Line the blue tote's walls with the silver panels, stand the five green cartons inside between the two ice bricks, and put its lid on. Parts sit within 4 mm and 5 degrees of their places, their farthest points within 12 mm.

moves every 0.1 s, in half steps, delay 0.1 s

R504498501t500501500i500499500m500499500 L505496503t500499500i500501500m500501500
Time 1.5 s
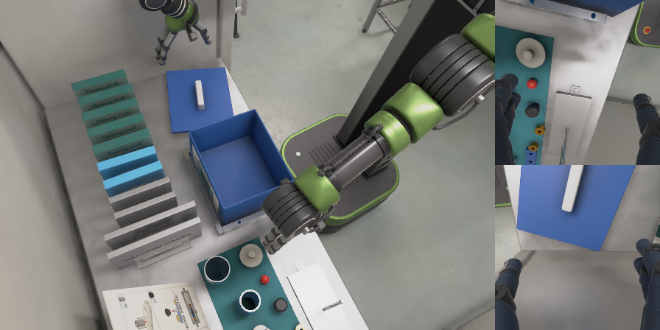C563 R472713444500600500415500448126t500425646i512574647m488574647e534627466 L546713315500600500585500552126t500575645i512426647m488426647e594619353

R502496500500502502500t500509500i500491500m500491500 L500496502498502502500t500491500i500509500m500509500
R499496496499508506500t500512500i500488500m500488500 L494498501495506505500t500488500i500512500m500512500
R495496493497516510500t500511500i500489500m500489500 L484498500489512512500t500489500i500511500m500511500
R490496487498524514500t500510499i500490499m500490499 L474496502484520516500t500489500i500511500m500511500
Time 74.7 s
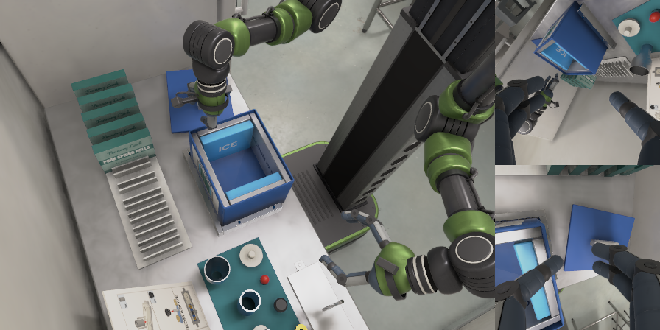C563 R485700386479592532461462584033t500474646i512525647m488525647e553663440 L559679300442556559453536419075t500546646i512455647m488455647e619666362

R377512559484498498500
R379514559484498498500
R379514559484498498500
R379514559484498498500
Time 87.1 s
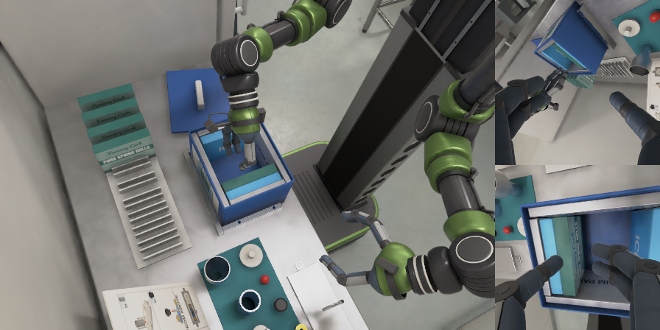C563 R509700355496597476458520588032t500475645i512524646m488524646e561665447 L559679300442556559453536419075t500546646i512455647m488455647e619666362

R383498573508500501500
R381502573510500501500
R381502573510500501500
R381500573510502503500
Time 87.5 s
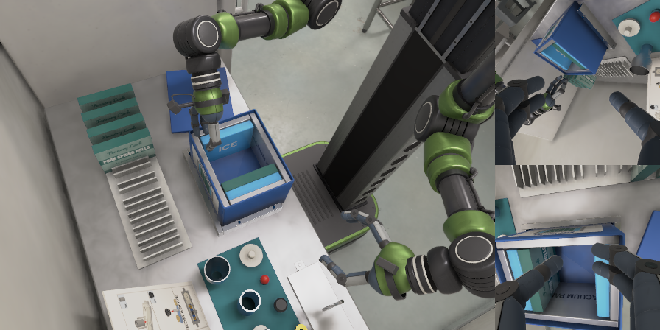C563 R489700366496598481458516589033t500474645i512524646m488524646e554664444 L559679300442556559453536419075t500546646i512455647m488455647e619666362

R381500573508502503500
R381502573508502503500
R383508573508500501500
R383514573510500501500
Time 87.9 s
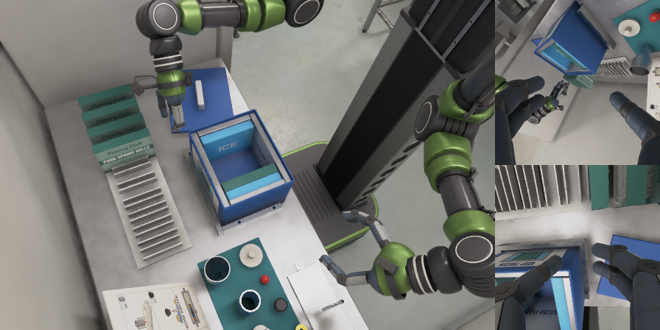C563 R469700378495599486458511590033t500474645i512524646m488524646e542661441 L559679300442556559453536419075t500546646i512455647m488455647e619666362

R383518573510500501500
R383518573508500503500
R385518572508500503500
R385518572508500503500
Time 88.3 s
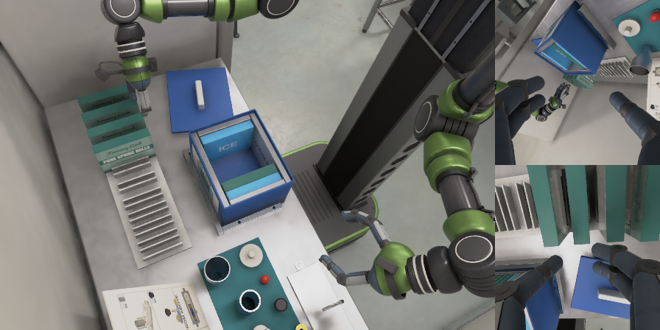C563 R448703390495599491458506591033t500474645i512524646m488524646e527655441 L559679300442556559453536419075t500546646i512455647m488455647e619666362

R388518570508500503500
R396516565508500503500
R416512552
R440508536504502501500
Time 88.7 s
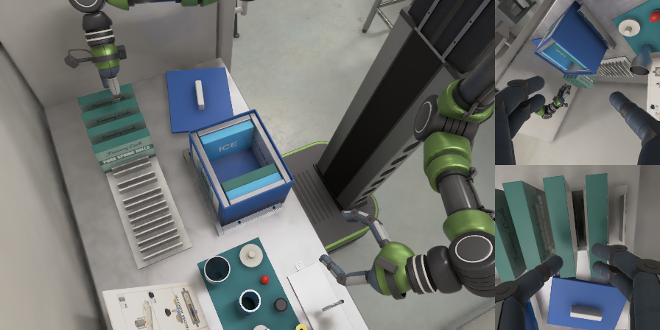C563 R429707402494600495458502591033t500474645i512524646m488524646e511644441 L559679300442556559453536419075t500546646i512455647m488455647e619666362

R469504522
hold
hold
hold
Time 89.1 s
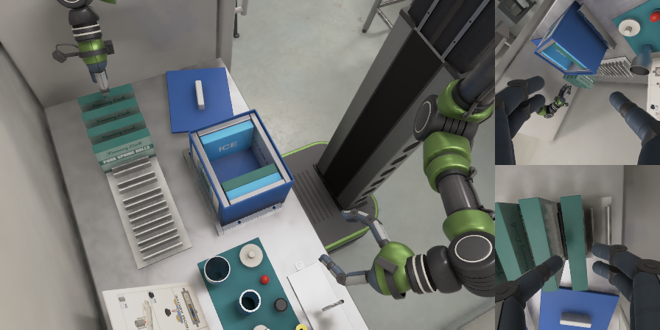C563 R423708406494600497459501591033t500474645i512524646m488524646e503637442 L558679300442556559453536419075t500546646i512455647m488455647e619666362

hold
hold
hold
hold
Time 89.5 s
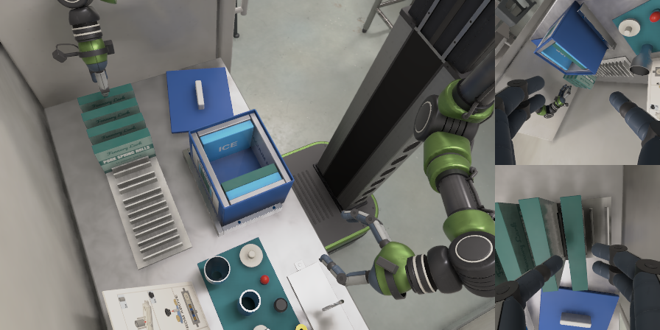C563 R423708406494600497459500591033t500474645i512524646m488524646e503637442 L559679300442556559453536419075t500546646i512455647m488455647e619666362

R502498498
hold
hold
hold
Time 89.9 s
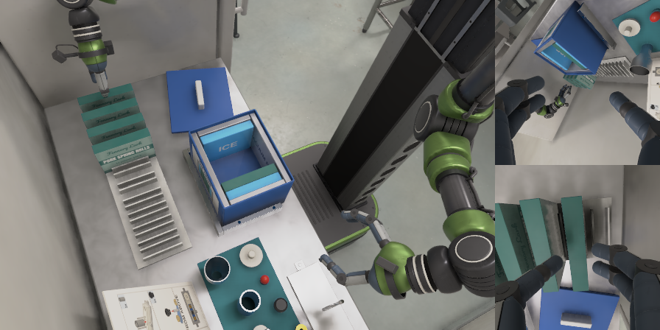C563 R423708405494600497459500591033t500474645i512524646m488524646e503637442 L559679300442556559453536419075t500546646i512455647m488455647e619666362

R502508502
R504518501
R504534501
R504542501
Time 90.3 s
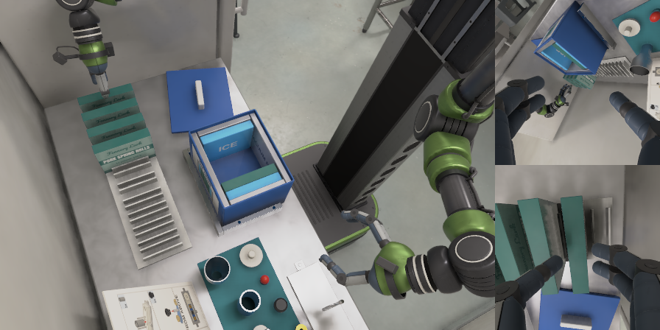C563 R423710405494600497459500591033t500474645i512524646m488524646e503637442 L559679300442556559453536419075t500546646i512455647m488455647e619666362

R502540500
R502534500t500503500i500496500m500497500
R502520500t500504500
R504512499i500496500m500496500
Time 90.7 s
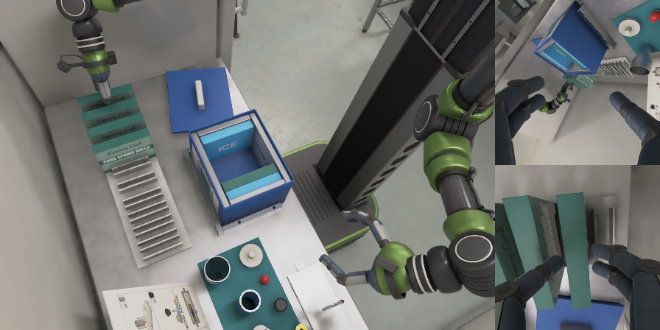C563 R423717405494600497459500591031t500476645i512523646m488523646e500634441 L559679300442556559453536419075t500546646i512455647m488455647e619666362

R504504499t500504500i500496500m500496500
Rt500504500i500496500
Rt500504500i500499500m500496500
Rt500502500i500498500m500499500
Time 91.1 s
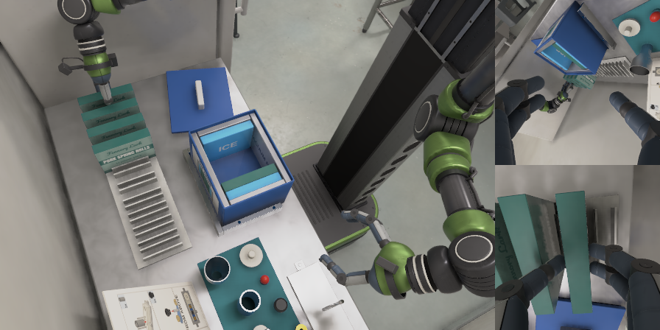C563 R423718405494600497459500591024t500479645i512520647m488520646e499633441 L559679300442556559453536419075t500546646i512455647m488455647e619666362

Rt500506497i500494498m500495498
Rt500511495i500490496m500491497
Rt500512495i500489496m500490497
R502492502t500512496
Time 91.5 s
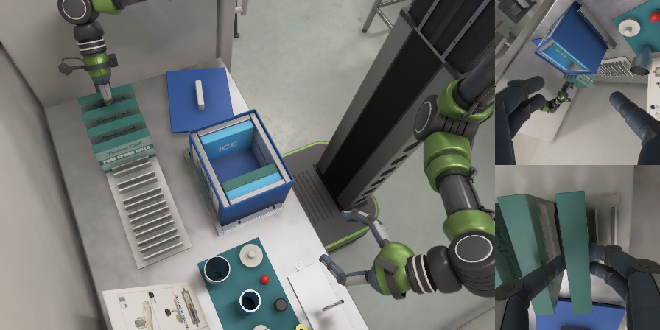C563 R423718405494600497459500591021t500481644i512519646m488519646e499633441 L559679300442556559453536419075t500546646i512455647m488455647e619666362

R504478501
R504458501
R506430499
R512402496
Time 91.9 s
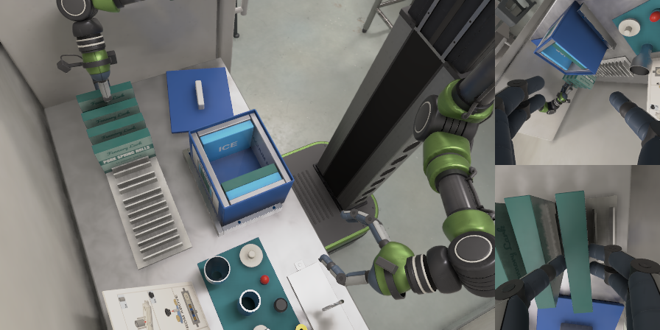C563 R424714405494600497459500591020t500481644i512519646m488519646e501635441 L558679300442556559453536419075t500546646i512455647m488455647e619666362

R521380491
R533370487502498500500
R544368484
R554374479
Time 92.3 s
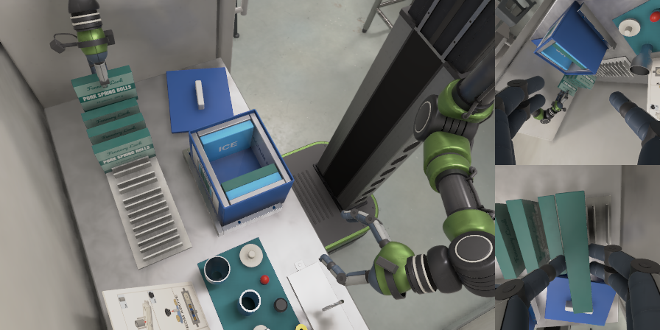C563 R427695403493600497458500591020t500481644i512519646m488519646e507641441 L559679301442556559453536419075t500546646i512455647m488455647e619666362

R573398470
R596428461500500500500
R615460454502500500500
R624484451
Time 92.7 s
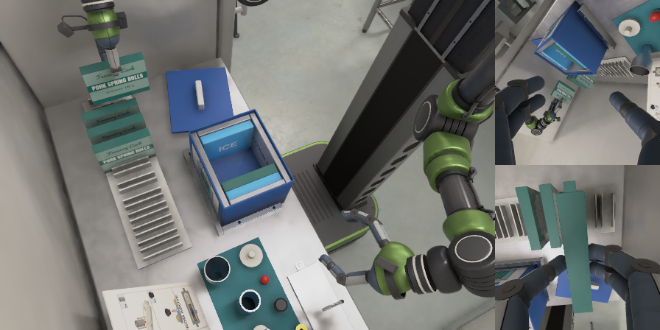C563 R439679398493600498458499591020t500481644i512519646m488519646e514646440 L558679300442556559453536419075t500546646i512455647m488455647e619666362

R630498448502500500500
R630502446
R630502446502500500500
R630502446
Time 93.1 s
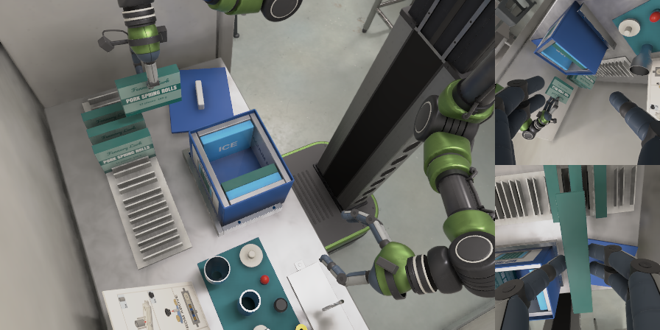C563 R461679389492600499458498591020t500481644i512519646m488519646e529655439 L559679300442556559453536419075t500546646i512455647m488455647e619666362

R630504446502498500500
R630504448
R630504448
R628502448500500500500
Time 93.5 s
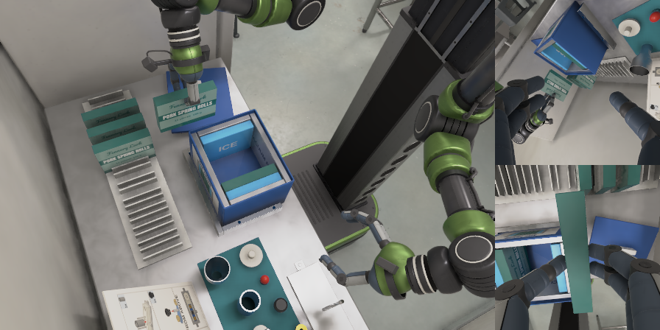C563 R482680380492600500458496590020t500481644i512519646m488519646e542660439 L559679300442556559453536419075t500546646i512455647m488455647e619666362

R624502449m500490496
R615502454500500500500
R594502463
R569500474500498500500
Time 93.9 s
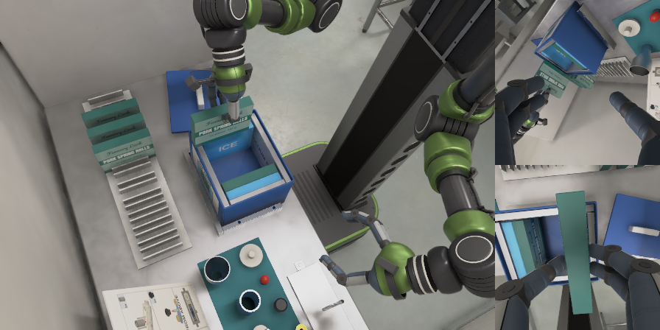C563 R503680371492600501458496590020t500481644i512519646m488519646e553663441 L559679300442556559453536419075t500546646i512455647m488455647e619666362

R539498487
R518498496500500500500
hold
hold
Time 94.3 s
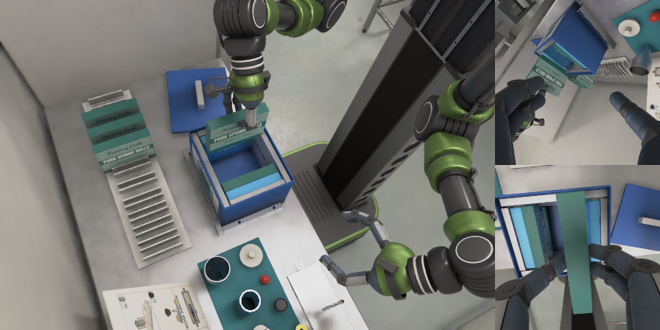C563 R509681368492600501457495590020t500481644i512519646m488519646e557664442 L559679300442556559453536419075t500546646i512455647m488455647e619666362

hold
hold
hold
hold
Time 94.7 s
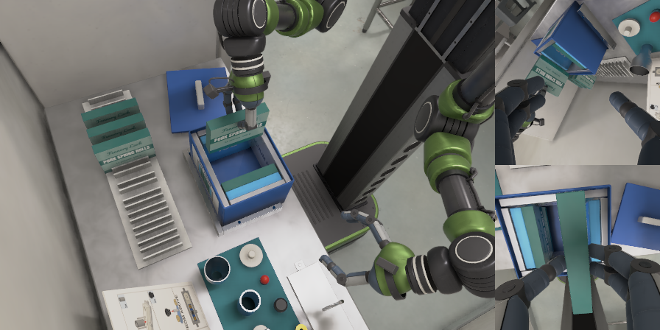C563 R509681368492600501457496590020t500481644i512519646m488519646e557664442 L559679300442556559453536419075t500546646i512455647m488455647e619666362

hold
R501512504502500502500
R500532502
R502558500506500503500
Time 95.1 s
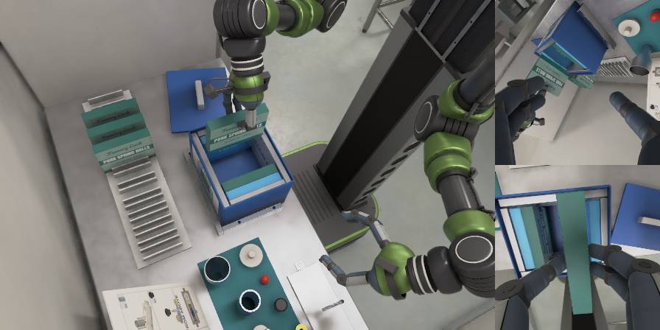C563 R509682368491600502457495590020t500481644i512519646m488519646e557664442 L559679300442556559453536419075t500546646i512455647m488455647e619666362

R503578495511498505500
R505594493517498508500
R507602491522500511500
R509602489524500513500
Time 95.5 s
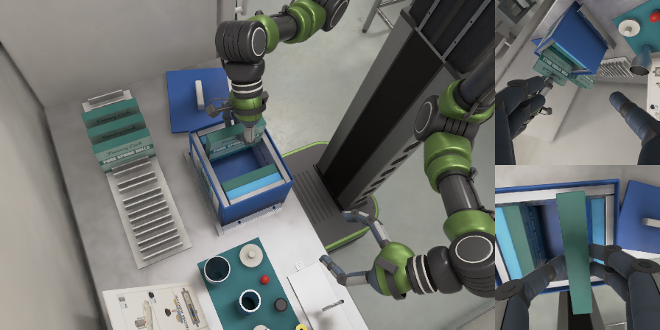C563 R509693367489599507457489590020t500481644i512519646m488519646e559665443 L559679300442556559453536419075t500546646i512455647m488455647e619666362

R509594491522500511500
R504574499515500508500
R499552508
R497532510
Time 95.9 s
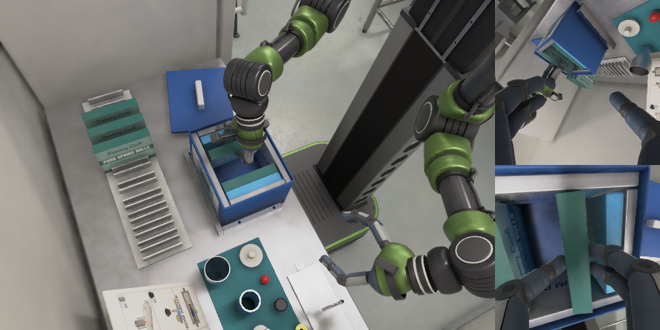C563 R510711366483596521459474587020t500481644i512519646m488519646e560665441 L559679300442556559453536419075t500546646i512455647m488455647e619666362

R499518508
hold
R500504502t500508498i500492498m500493498
Rt500503499i500497499m500497499
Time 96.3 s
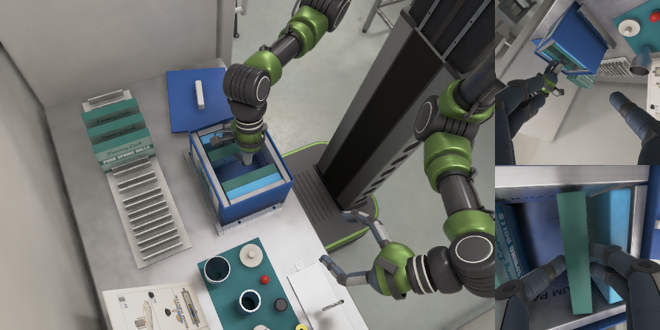C563 R510715367483596521459474587020t500481644i512519646m488519646e560665442 L559679300442556559453536419075t500546646i512455647m488455647e619666362

Rt500499500i500501500m500501500
Rt500498500i500502500m500502500
Ri500502500m500502500
Rt500499500
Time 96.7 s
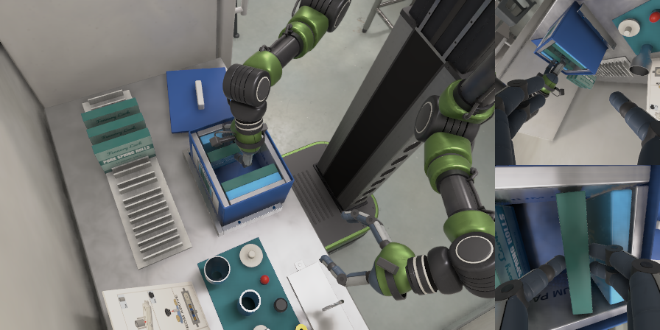C563 R510715367483596521459474587024t500479645i512520646m488520646e560665442 L559679300442556559453536419075t500546646i512455647m488455647e619666362

R503498504
R501490506502500502500
R500482512504500501500
R496478517505500503500
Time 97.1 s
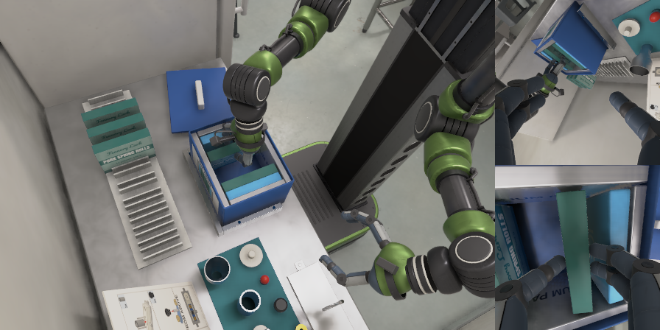C563 R510714367482596521459473587026t500478645i512521646m488521646e560665442 L559679300442556559453536419075t500546646i512455647m488455647e619666362

R493478523505500503500
R491484525
R491490525t500499500i500501500m500501500
R495496519502500500500t500498500
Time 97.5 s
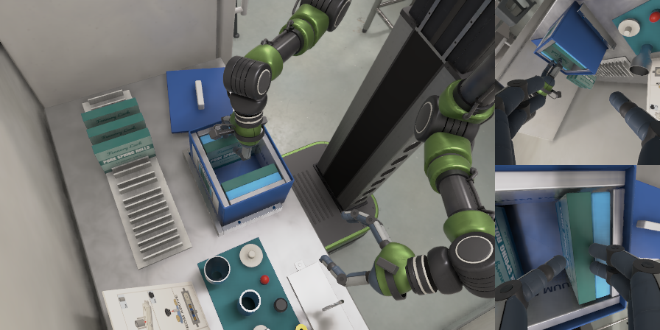C563 R508711371481595524459470586026t500478645i512521646m488521646e561665443 L559679300442556559453536419075t500546646i512455647m488455647e619666362

R498498512
Ri500501500
Rm500501500
hold
